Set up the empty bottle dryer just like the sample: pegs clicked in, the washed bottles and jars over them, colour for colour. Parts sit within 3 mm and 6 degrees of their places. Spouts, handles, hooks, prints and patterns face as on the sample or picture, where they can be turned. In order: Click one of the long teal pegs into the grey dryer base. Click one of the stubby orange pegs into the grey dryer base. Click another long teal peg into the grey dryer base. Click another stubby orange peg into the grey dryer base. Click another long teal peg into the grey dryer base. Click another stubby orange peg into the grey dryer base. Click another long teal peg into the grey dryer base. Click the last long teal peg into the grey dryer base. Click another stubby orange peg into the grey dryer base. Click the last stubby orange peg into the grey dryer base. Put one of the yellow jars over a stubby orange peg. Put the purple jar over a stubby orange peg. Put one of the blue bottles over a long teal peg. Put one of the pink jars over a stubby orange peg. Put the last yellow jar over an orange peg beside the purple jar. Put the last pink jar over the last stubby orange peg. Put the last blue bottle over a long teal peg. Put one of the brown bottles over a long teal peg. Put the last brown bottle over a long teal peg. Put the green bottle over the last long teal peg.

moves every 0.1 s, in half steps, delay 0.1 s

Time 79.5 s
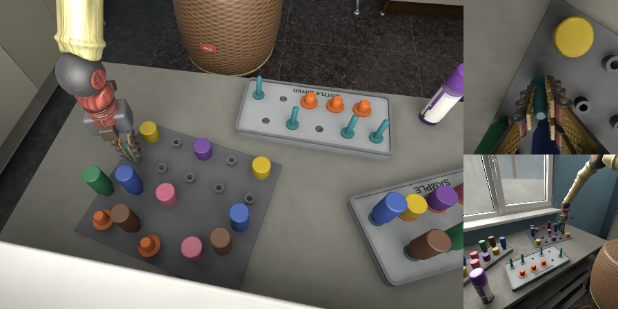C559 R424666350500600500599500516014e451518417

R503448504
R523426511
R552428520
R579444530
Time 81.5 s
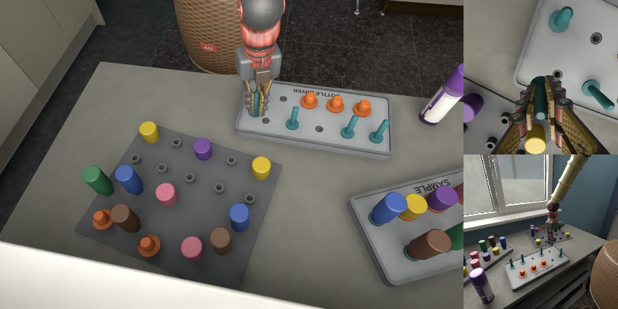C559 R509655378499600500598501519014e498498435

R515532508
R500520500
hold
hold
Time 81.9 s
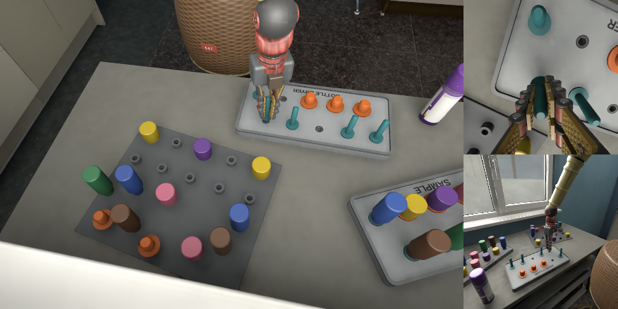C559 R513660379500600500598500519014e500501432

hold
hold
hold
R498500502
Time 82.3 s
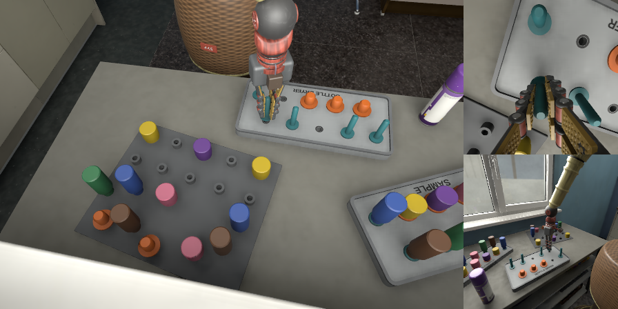C559 R513660379500600500598500519014e500501433

R498504502
R498506502
R500504502
R500502504
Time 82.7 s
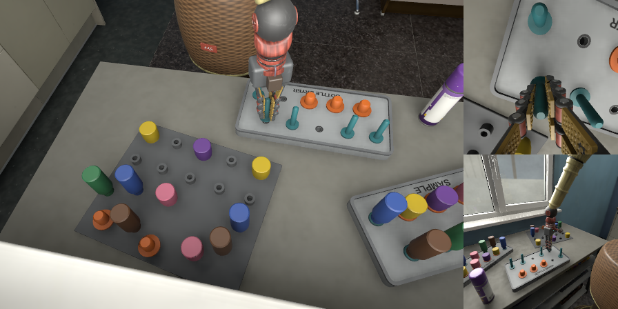C559 R513662379500600500598500519014e500502432

R500502504
R498504504
R498506502
R500512502
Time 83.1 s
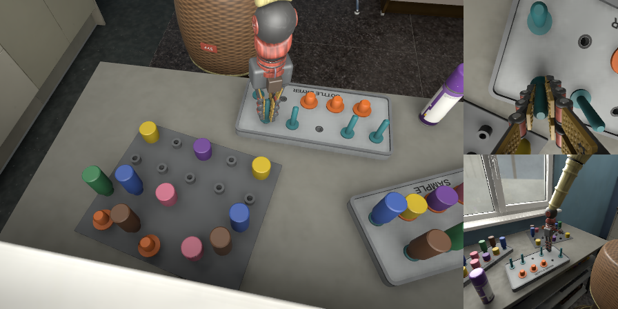C559 R513663379500600500598500519014e500503431

R500522504
R499526506
R497524506
R497526508502500500500
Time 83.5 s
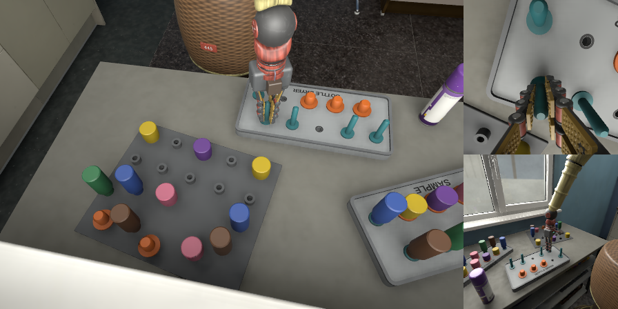C559 R513665379500600500598500519014e500504429

R497530508
R497528508
R497532508
R497534510
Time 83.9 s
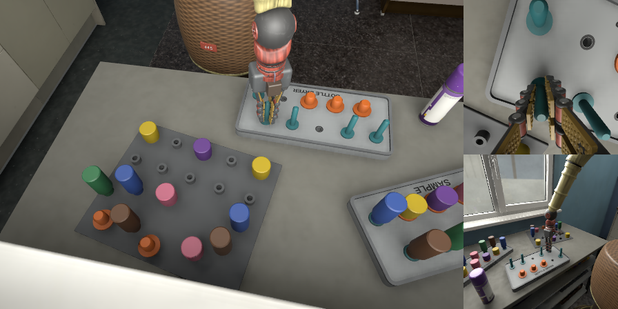C559 R513666379500600500598500519013e501505428

R497528508
R497516506
R498504502
R498502500498500500500
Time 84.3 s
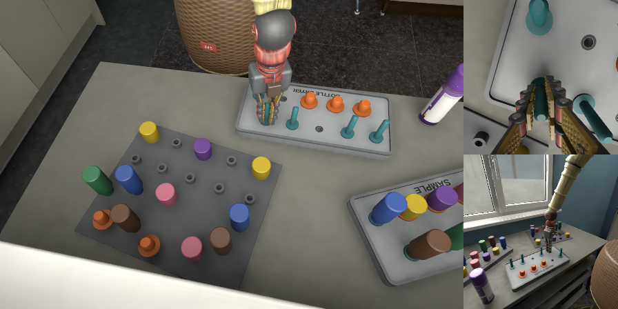C559 R513667379500600501598500519013e501505428

hold
hold
R500500502498500500513
R500498502
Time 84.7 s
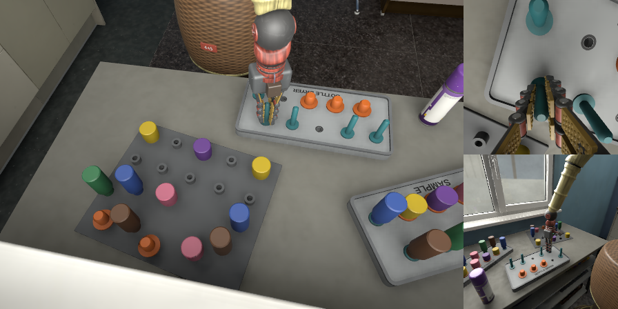C559 R513667379500600501598500519013e501505429

hold
R500494502
R500474502
R498448502
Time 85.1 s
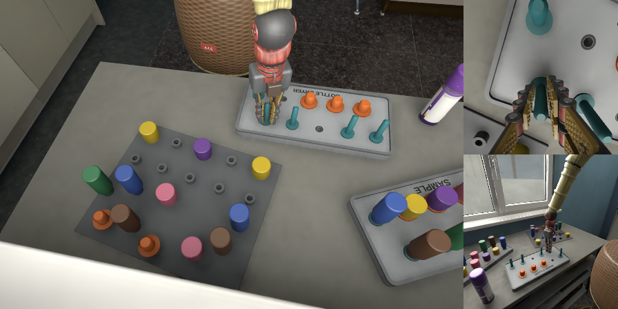C559 R513665379500600500598500519027e500504430

R498414502
R496396502
R486394486
R470408466502504500517
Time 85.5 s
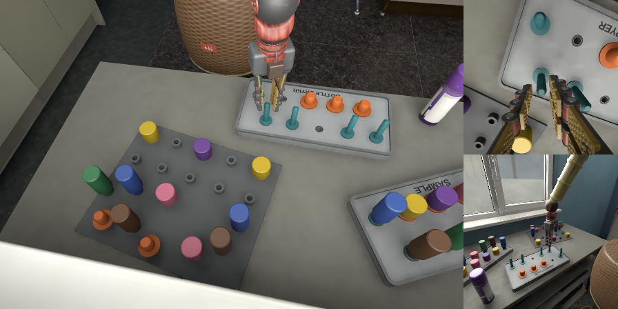C559 R512647378500600499598500519027e497493441

R449434439502508500500
R435460422502510500500
R426482413500510502500
R426490411500510502500
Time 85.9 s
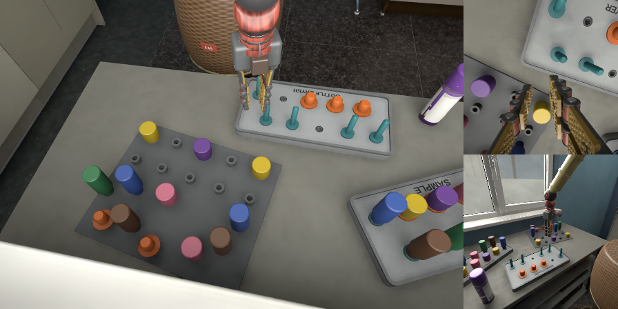C559 R500637363500600500599500513031e491493437

R426494415500508502500
R426494415498510500500
R426494415498510502500
R426494413498510502500
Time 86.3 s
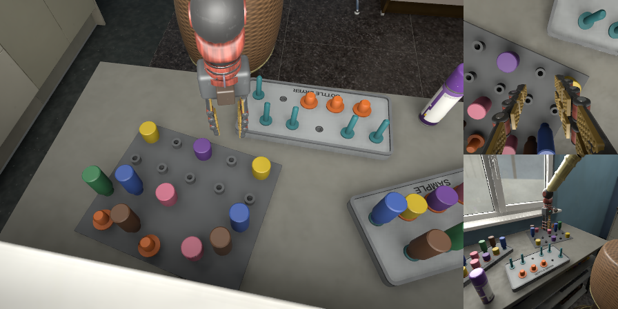C559 R485637345500600501600500507044e484499426

R426496413498510502500
R426496413498510500500
R428494415498510500500
R428494415498510502500
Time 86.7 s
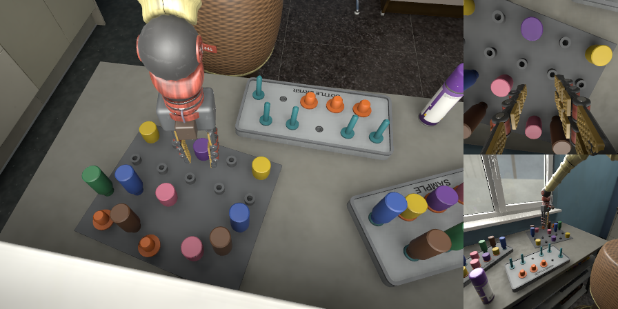C559 R470637327501600501600499500044e477509415

R426494415498510502500
R426496413498510502500
R426496413498510502500
R429502417498508502500
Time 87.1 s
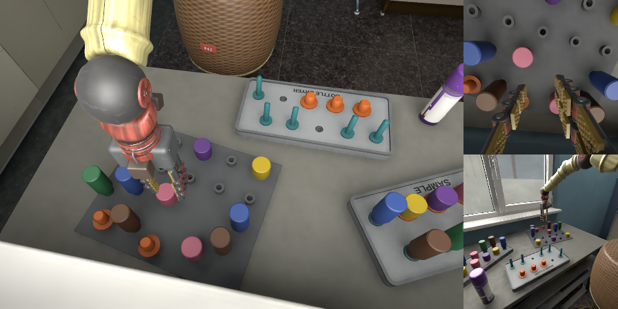C559 R454636308500600501600500492044e469523404

R435508424498508500500
R443514435498508500500
R461520455
R479520475
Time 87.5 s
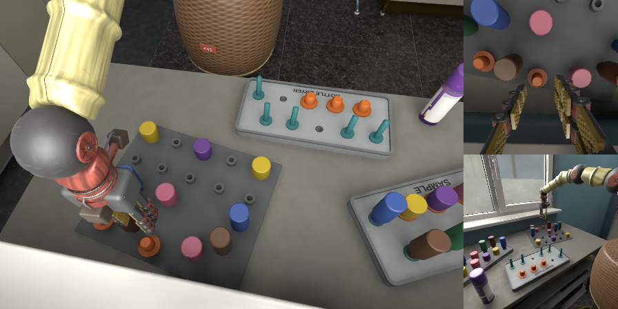C559 R443640294500600501599500487044e463542394

R491512493498502502500
hold
hold
R499496506498500500500
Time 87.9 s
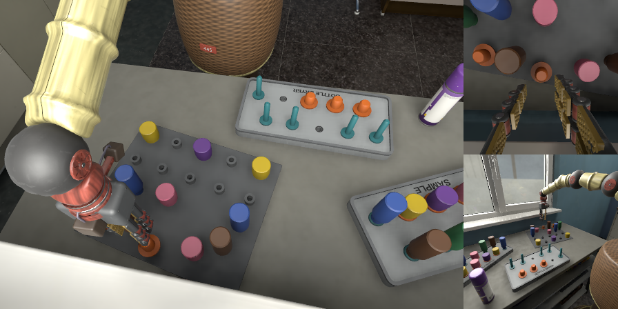C559 R442642293500600500599500487044e463545393

hold
hold
hold
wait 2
R501494508
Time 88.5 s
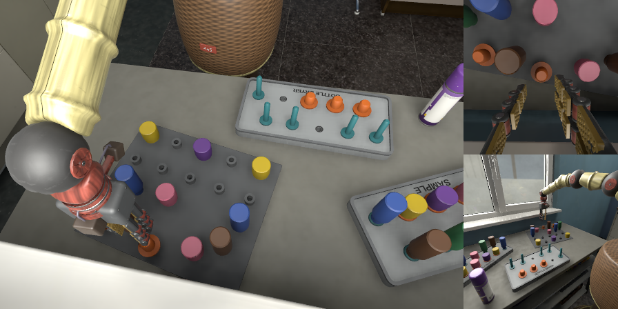C559 R441642293500600500599500487044e462544394

hold
hold
hold
hold
